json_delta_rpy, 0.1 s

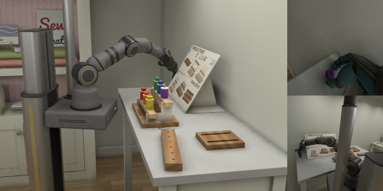R 491 469 19, 0 0 -100, 87 49 0, 33, tips 13 17 104, 20 63 105, 5 63 105. Base. Camera 508 -1453 465, -11 96 -26, 99 12 0

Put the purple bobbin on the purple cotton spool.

{"arm": {"position": {"x": 0.1, "y": -0.2, "z": -0.5}, "grip": 0.34}}
